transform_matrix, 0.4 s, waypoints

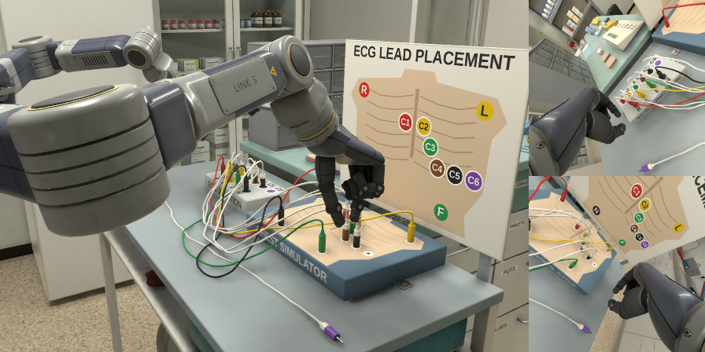R 534 -346 152, -1 -17 -98, 100 8 -2, 5, tips 15 33 124, 15 61 126, 6 44 74, -10 40 66, -21 40 60. L 542 227 151, 2 17 -99, -99 15 1, 5, tips 15 -32 124, 16 -61 125, 7 -43 74, -9 -40 66, -21 -39 60. Base. Camera 108 -844 422, 48 82 -31, 86 -51 -1
right matrix: -0.084 0.996 -0.008 0.534 0.982 0.081 -0.173 -0.346 -0.172 -0.023 -0.985 0.152; gripper: 0.005; thumb: 0.015 0.033 0.124; index: 0.015 0.061 0.126; middle: 0.006 0.044 0.074; ring: -0.010 0.040 0.066; little: -0.021 0.040 0.060
left matrix: -0.152 -0.988 0.016 0.542 -0.974 0.153 0.170 0.227 -0.170 0.010 -0.985 0.151; gripper: 0.005; thumb: 0.015 -0.032 0.124; index: 0.016 -0.061 0.125; middle: 0.007 -0.043 0.074; ring: -0.009 -0.040 0.066; little: -0.021 -0.039 0.060
base: 0.000 0.000 0.000

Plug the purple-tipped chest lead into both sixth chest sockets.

right matrix: -0.025 1.000 0.008 0.481 0.859 0.025 -0.511 -0.376 -0.511 -0.006 -0.859 0.128; middle: 0.006 0.043 0.074
left matrix: -0.083 -0.995 0.059 0.482 -0.855 0.101 0.508 0.281 -0.511 -0.009 -0.859 0.137; thumb: 0.015 -0.033 0.124; index: 0.015 -0.061 0.125; middle: 0.007 -0.044 0.074
